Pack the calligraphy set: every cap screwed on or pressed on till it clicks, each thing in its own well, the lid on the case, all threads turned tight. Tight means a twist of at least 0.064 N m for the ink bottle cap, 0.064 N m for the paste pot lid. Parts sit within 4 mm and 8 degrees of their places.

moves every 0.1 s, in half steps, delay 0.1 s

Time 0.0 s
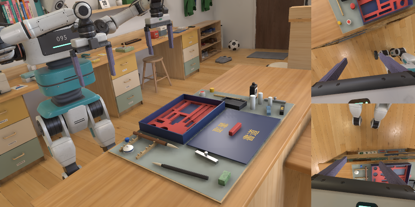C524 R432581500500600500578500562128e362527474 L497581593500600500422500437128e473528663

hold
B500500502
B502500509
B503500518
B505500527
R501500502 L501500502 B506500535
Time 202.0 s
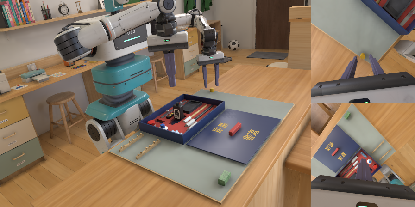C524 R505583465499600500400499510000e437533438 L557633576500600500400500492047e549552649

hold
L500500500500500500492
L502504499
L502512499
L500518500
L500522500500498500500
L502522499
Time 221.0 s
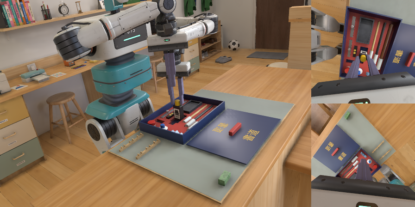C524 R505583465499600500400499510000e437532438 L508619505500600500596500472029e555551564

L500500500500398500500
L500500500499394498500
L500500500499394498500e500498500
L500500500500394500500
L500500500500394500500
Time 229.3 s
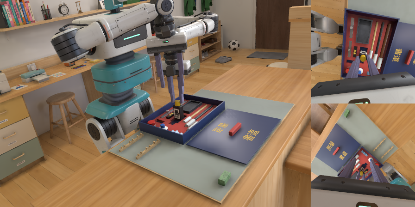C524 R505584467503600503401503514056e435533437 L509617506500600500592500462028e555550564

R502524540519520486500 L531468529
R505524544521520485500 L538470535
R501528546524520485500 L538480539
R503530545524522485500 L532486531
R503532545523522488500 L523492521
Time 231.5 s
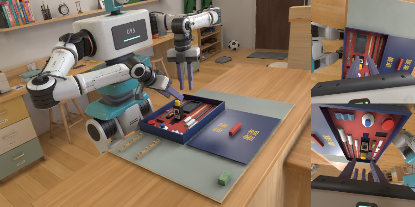C524 R507611504549570552427500569056e407564434 L520609516500600500592500462028e561545579

R500506500
R500514500e501498502
R500522500
R500534500
R500544500
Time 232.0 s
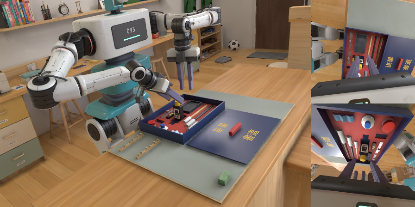C524 R507615504549570552427500569056e407564434 L520609516500600500592500462028e561544579

R500548500
R500546500
R502538499
R499530498
R500520500
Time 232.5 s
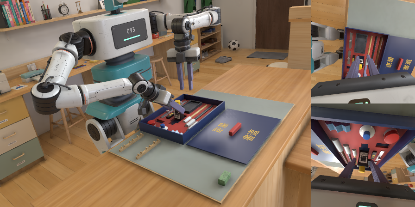C524 R507627504549570552427500569056e407570436 L520609516500600500592500462028e561545579

R500510500
hold
hold
R500500500
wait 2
R500500500500500500460
R500500500500500500460
R500500500500500500460
hold
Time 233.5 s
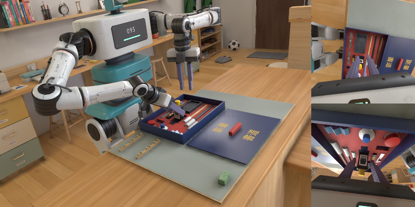C524 R507629504549570552427500569056e407571436 L520609516500600500592500462028e561545579

R500500500500500500460
R500500500500500500490
R500494500500500500490 L502500503
R500482500500500500490 L506498505500496500500
R500472500 L514494512500488500500
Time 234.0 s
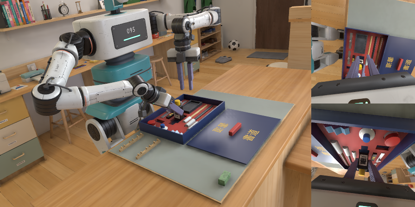C524 R507628504549570552427500569039e407571436 L520609516500600500592500462028e562545579

R500470500 L521492522500480500500
R500476500494490492500 L528490529500472500500
R500488500482472479500 L535490531500468500500
R500498500468456466500e502488496 L538490535500466500500
R500500500458440456500 L539492536500466500500
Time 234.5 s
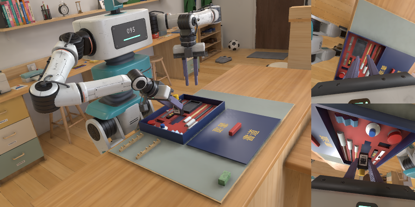C524 R507622504549570552419515557039e407568436 L528606523500600500599500485028e564544588

R500500500454432450500 L539494536500466500500
R500500500451430446500 L536496536503466500500
R500500500450428448500 L536496536503466500500
R500500500450428448500 L539498536500464500500
R500500500451428446500 L540500538500464500500
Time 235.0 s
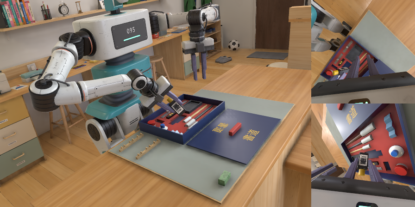C524 R507622504549571551425564483039e407567435 L538605533500600500598500518028e565544602

R500500500451428446500 L539504536502466499500e497498547
R500500500451430446500 L538504535502466499500e495492548
R500500500451430446500e503492498 L538506535500466500500e497498547
R500500500450428448500 L537508537500466500500
R502500499450428448500 L539508536502466499500
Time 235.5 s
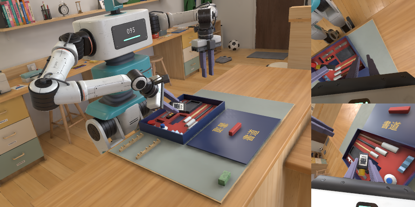C524 R507623504549570551495561421039e407566435 L549606543499600500587500549028e564544615

R500500500450428448500 L535510534502468499500
R500500500451428446500 L531510529500472500500
R500500500455434451500 L524508522500478500500
R499500498463446460500 L516506515499484498500
R499502498476464473500e502492499 L509504509
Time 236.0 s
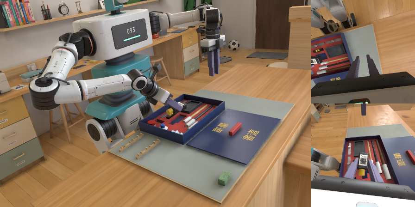C524 R507623504549570551566509425039e408566435 L557608551500600500571500570028e562545625

R500506500489484488500 L504500502502498499500
R500512500497494500500
R500520500 L500500500
R500526500502498503500
R500528500502496503500
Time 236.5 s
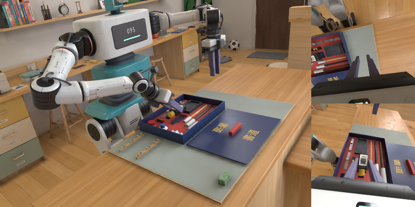C524 R507626504548571552575498434039e409565435 L558608552500600500570499572028e561545626

R499524498
R499518498
R500508500
R500502500
hold
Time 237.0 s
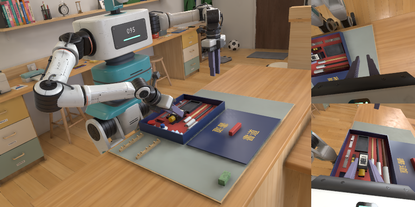C524 R507631504546571554576500435039e410568435 L558608552500600500570499572028e561545626

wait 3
R500500497
R500502497
R500504497
R500506500
R500508500
R500510500
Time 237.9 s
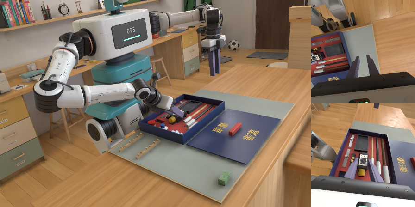C524 R507632503546571554576500435039e409568435 L558608552500600500570499572028e561545626

R500510500
R498512501
R498516501
R498518501
hold
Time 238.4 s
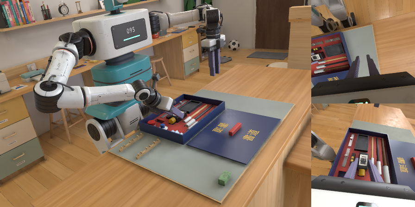C524 R507633503547571553576498435039e409569436 L558608552500600500570499572028e561545626

hold
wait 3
R497508500
R498502501
R498500501501500504500
R498502504
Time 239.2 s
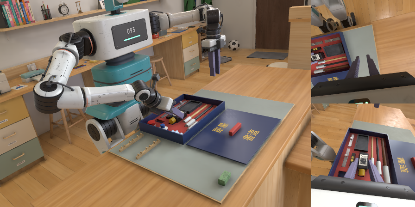C524 R507632503546570554576499435039e409569436 L558609552500600500570499572028e561545626

R497502502
R497502500
R498502497
R499502496
R501500494
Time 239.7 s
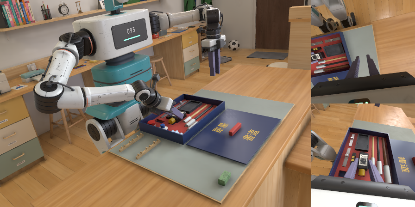C524 R507633503546571554576500435039e409569436 L558608552500600500570500572028e561545626

R502500493
R504500495
R503500498
R504500499
R504500502
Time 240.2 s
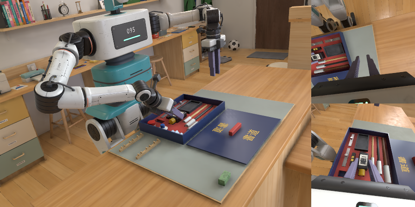C524 R507633503545571554576501435039e410569436 L558608552500600500570499572028e561545626

R502500503
hold
R497500502
hold
R497502500
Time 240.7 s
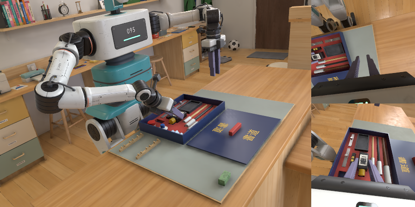C524 R507633504545571554576500435039e410569436 L558608552500600500570499572028e561545626

R499506498
R500508497
R502508499
hold
hold
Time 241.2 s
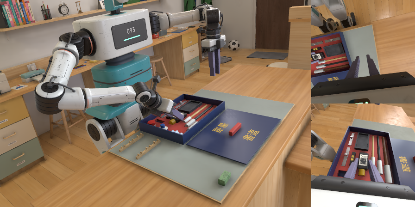C524 R507635503546571554576500435039e410570436 L558608552500600500570499572028e561545626

hold
hold
hold
R500502500498500501510
R500502500498500501505
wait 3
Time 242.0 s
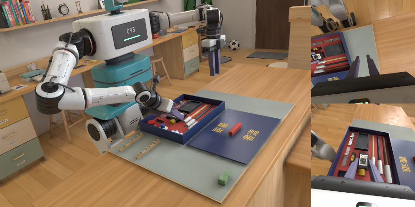C524 R507635503546571554576500435039e410570436 L558608552500600500570499572028e561545626

R502500499500500500500
R502498499
R502494499
R500486500
R500478500
